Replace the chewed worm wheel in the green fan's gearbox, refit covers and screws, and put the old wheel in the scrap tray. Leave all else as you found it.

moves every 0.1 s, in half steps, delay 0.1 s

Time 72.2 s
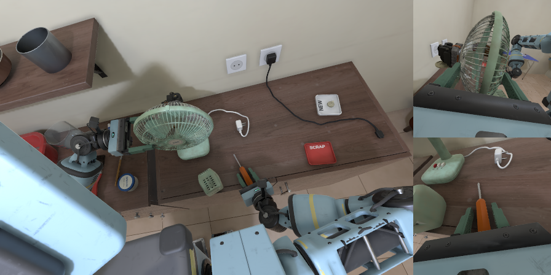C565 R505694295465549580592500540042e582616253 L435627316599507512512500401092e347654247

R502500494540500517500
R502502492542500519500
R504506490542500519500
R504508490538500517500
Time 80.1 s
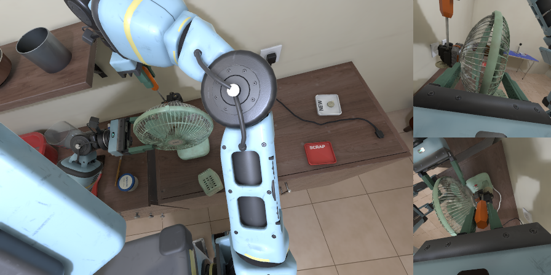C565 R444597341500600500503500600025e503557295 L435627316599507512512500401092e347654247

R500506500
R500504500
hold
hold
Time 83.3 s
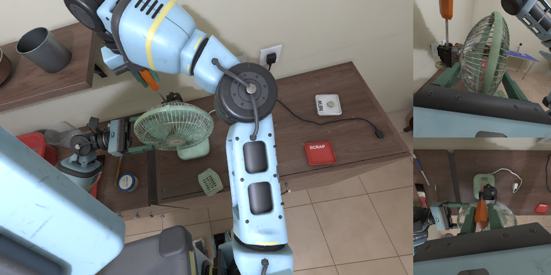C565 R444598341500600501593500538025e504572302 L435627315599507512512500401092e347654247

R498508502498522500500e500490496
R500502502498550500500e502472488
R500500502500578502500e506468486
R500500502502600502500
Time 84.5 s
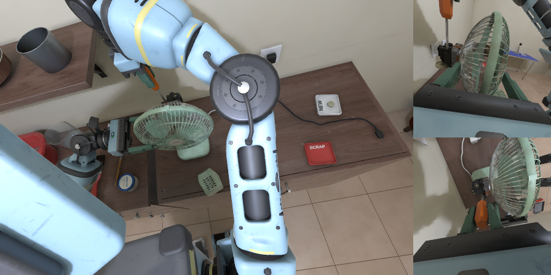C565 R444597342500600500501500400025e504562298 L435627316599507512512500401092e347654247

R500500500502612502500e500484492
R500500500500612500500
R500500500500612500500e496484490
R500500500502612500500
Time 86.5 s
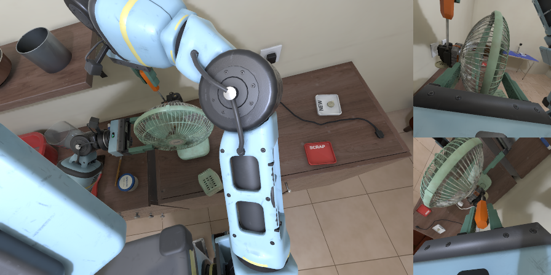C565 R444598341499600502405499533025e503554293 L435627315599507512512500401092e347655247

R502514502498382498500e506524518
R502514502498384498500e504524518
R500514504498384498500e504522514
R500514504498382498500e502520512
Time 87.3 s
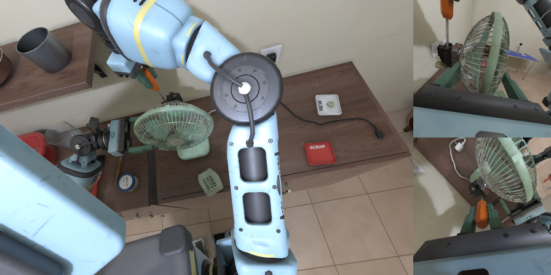C565 R444597341500600501482501402025e505561297 L435627315599507512512500401092e347654247

R500514502498382498500e502520510
R500514502498384498500e502520510
R500514504498384498500e502520510
R500514504496382498500e502520508
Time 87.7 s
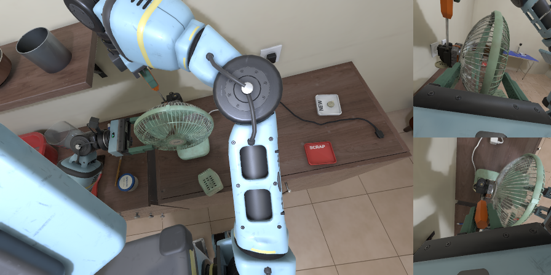C565 R444597341500600502563501423025e505564299 L435627315599507512512500401092e347655247

R500514502496384498500e498518510
R498514502498384500500e504518508
R498514502498382500500e502516508
R500514502498386500500
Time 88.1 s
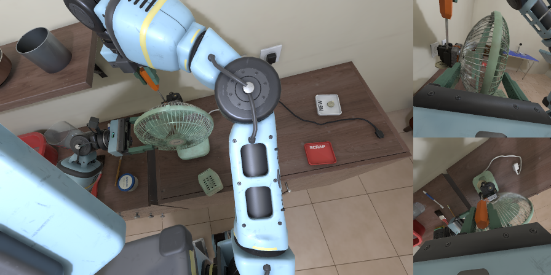C565 R444597341500600502600500498025e505566300 L435627315599507512512500401092e347654247

R500514502498422500500
R500514502498468500500
hold
hold
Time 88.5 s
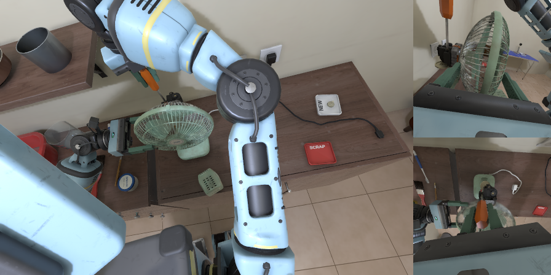C565 R444597341500600502591499541025e505568301 L435627315599507512512500401092e347654247

R500508504498520500500
R500500504498548500500
R500500504498578502500e498490496
R500500502500600502500
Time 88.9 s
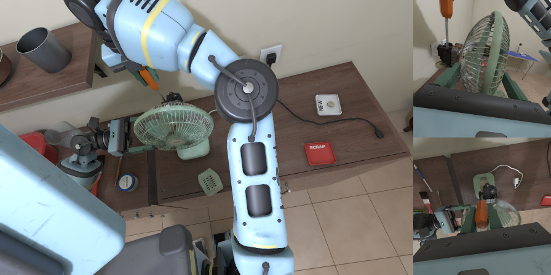C565 R444597342500600501598500517025e504568301 L435627316599507511512500401093e347654247

R500500500502612502500
R500500500502614500500e502488494
R500500502500614500500
R500500502500612502500e500486494
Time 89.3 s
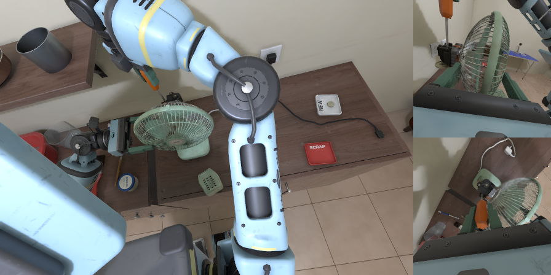C565 R444597342500600501579500438025e504565300 L435627316599507511511500401092e347654247

R502502500502612502500
R502500500502614500500e502486492
R500500502500614500500
R500500502500614500500e496486492
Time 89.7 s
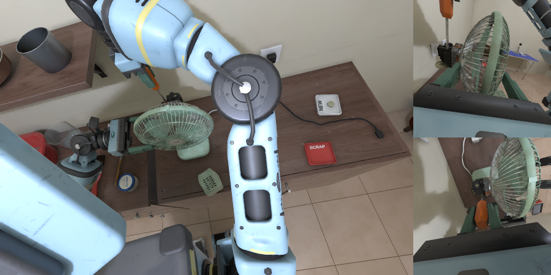C565 R444597342500600501504501400025e505563298 L435627316599507512512500401092e347654247

R500502500502614500500
R500500500502614502500e504484490
R500502500502614502500
R500500500502614500500e498484490
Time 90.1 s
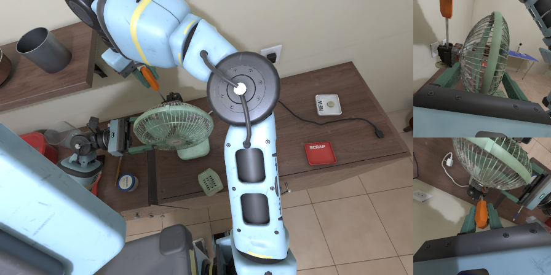C565 R444597341500600501427500432025e504559296 L435627316599507512512500401092e347654247

R500500500500612500500
R500500502500614502500e496484490
R500502502502614502500
R500500500502614500500e494482488
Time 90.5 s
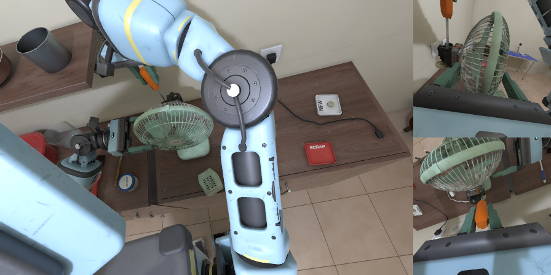C565 R444597341500600500401500512025e504556294 L435627316599507512512500401092e347654247

R500500500502614500500
R500500502502612500500e492482486
R500500502500612502500
R500502502500602502500
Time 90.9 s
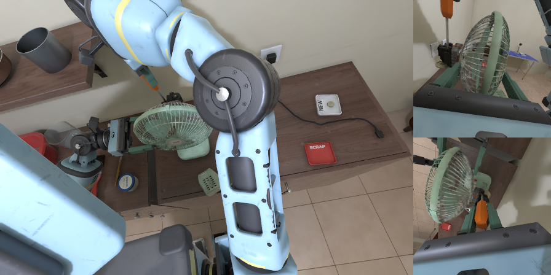C565 R444597341500600501444499583025e502553292 L435627316599507512512500401092e347654247

R500508500502544500500
R500512498502476498500
R500514500500424498500
R502514502498396498500
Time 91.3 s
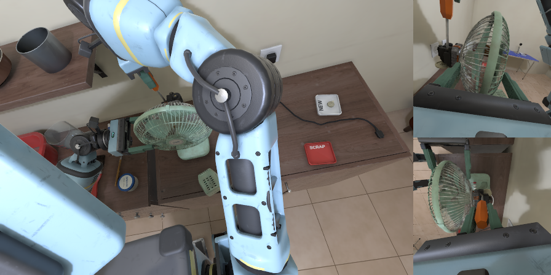C565 R444597341500600502457498590025e502552291 L435627315599507512512500401092e347654247

R502514502496386498500
R502514502496384498500e508524516
R502514502498388498500e506520514
R502514502498392498500e504512508
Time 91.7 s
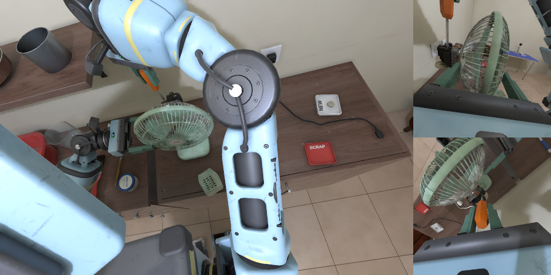C565 R444597341500600502404499529025e504556294 L435627315599507512512500401092e347654247

R502514502498390498500e504512508
R502514502498384498500e506518512
R502514504498382498500e502522516
R500514504498384498500e502520512
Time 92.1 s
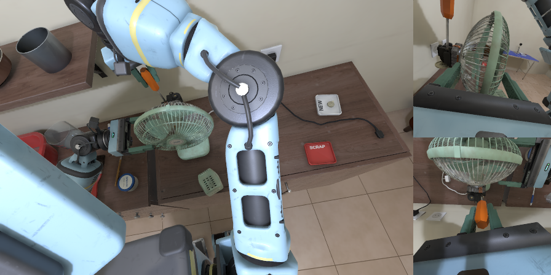C565 R444597341499600502414500449025e505558296 L435627315599507512512500401092e347654247

R500514504498384498500e500520512
R500514502498382498500e502524514
R500514502498382498500e502520512
R500514504498384498500e500518510
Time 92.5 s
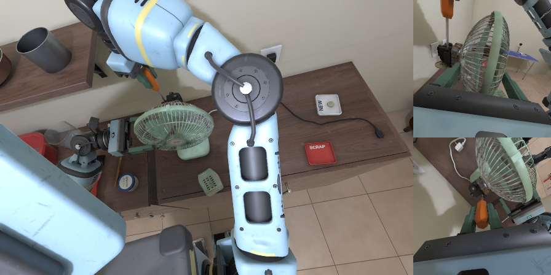C565 R444597341500600502493502400025e505562298 L435627315599507512512500401092e347654247

R500514504498384498500e498520512
R500514502498384498500e502520510
R500514502498382498500e502516508
R500514502498382498500e502516508
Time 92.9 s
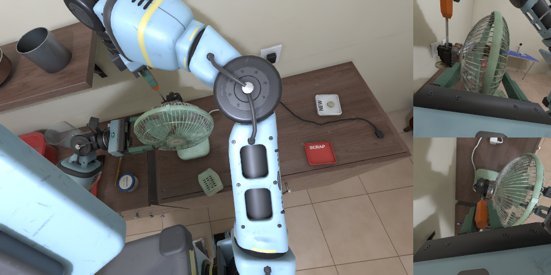C565 R444597341500600502563501422025e505564299 L435627315599507512512500401092e347654247

R500514502498384498500e500518510
R500514502498384498500e500518510
R500514502496384498500e500518508
R500514502496386500500e500520510
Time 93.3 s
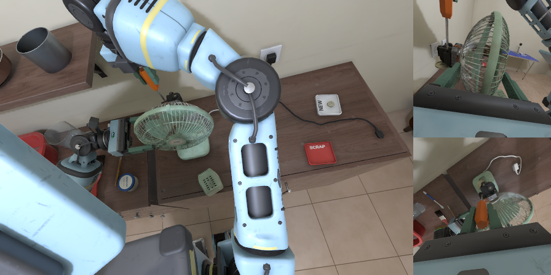C565 R444597341500600502600500497025e505567300 L435627315599507512512500401092e347654247

R500514502498422500500e502516508
R500514502498466500500e502508504
hold
hold
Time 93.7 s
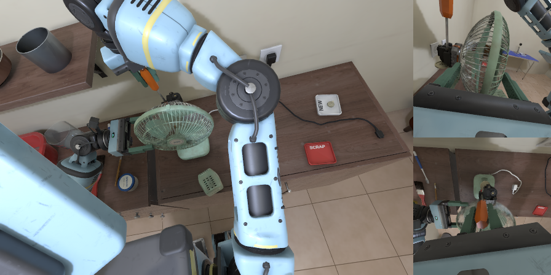C565 R444597341500600502591499541025e505568301 L435627315599507512512500401092e347655247

R500508502498522500500
R500502504498550500500
R500500504500578502500
R500500502500600502500e500488496
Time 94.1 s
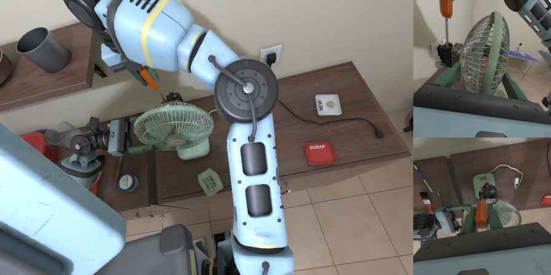C565 R444597342500600501599500517025e504568301 L435627316599507512512500401093e347655247

R500500502502610502500
R500500502502614502500e502488496
R500502502500614502500
R500502502500614500500e500486492
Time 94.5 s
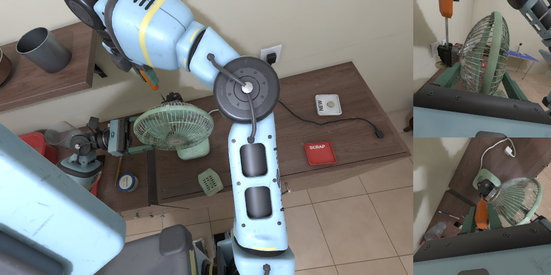C565 R444597342500600501578501438025e504566300 L435627316599507512512500401092e347654247

R500502500502614500500
R500500500502614500500
R502502502502612502500e500488496
R502500500502612502500
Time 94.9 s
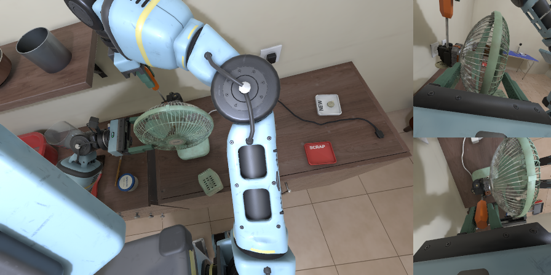C565 R444597342500600500504500400025e504563299 L435627316599507512512500401092e347654247

R500500500502614502500e502482490
R500500500502614500500
R500500500500614500500
R500502500500614502500e500486492
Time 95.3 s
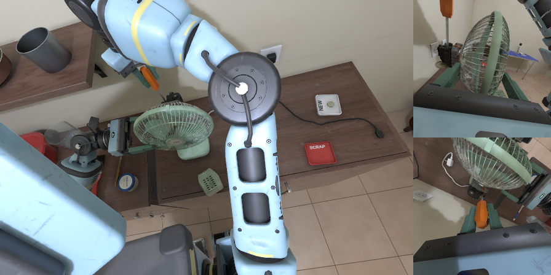C565 R444597341500600501427501432025e504560297 L435627316599507512512500401092e347654247

R500500500502614502500
R500500500502614500500e494480488
R500502502500614500500
R500500502500614502500
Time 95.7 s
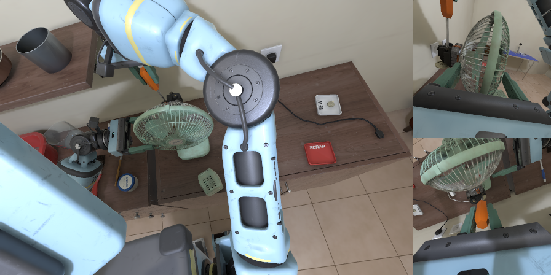C565 R444597341500600501401500512025e504557295 L435627316599507512512500401092e347654247

R500500500500612500500e494482486
R500500500502612500500
R500500500502614500500
R500502502500602500500e492488490
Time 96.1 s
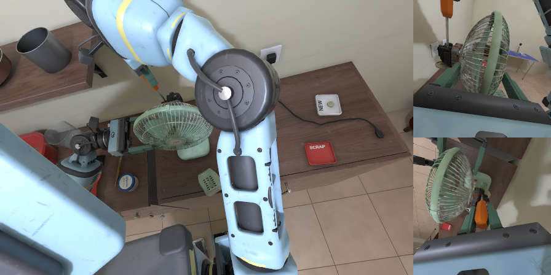C565 R444597341500600501445499583025e502553292 L435627316599507512512500401092e347654247

R500508500500542500500e500502502
R500514498500476500500e512518512
R502514500498426500500e512522516
R502514500498396498500e510522516
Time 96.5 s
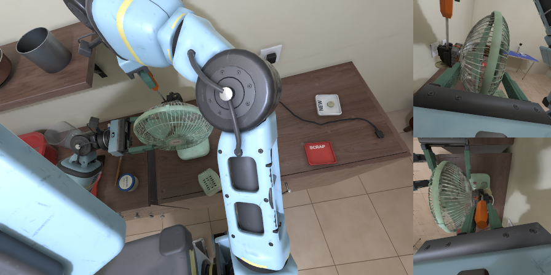C565 R444597341500600502458498591025e503553292 L435627315599507512512500401092e347654247

R502514502498386498500e508522516
R502514502496384498500e504522514
R502514502496388498500e502514510
R502514502498392498500e504512508
